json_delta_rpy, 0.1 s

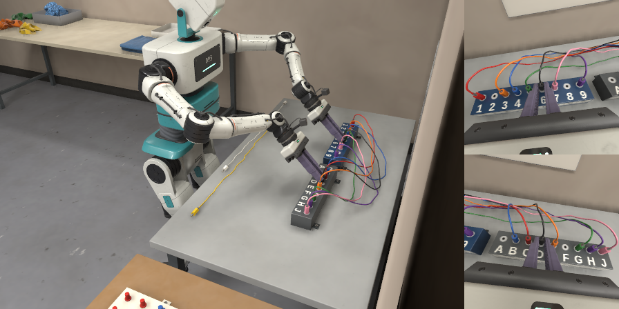R 655 -129 79, 71 0 -71, 0 -100 0, 15. L 655 179 81, 71 0 -70, 0 -100 0, 15. Base. Camera 934 -1354 923, -39 76 -52, 90 44 -2

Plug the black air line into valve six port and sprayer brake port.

{"right": {"position": {"x": -0.1, "y": -0.1, "z": -3.6}, "rotation": {"roll": 0.0, "pitch": -0.1, "yaw": 0.0}, "grip": 0.00}, "left": {"position": {"x": 0.0, "y": 0.0, "z": -3.8}, "grip": 0.00}}
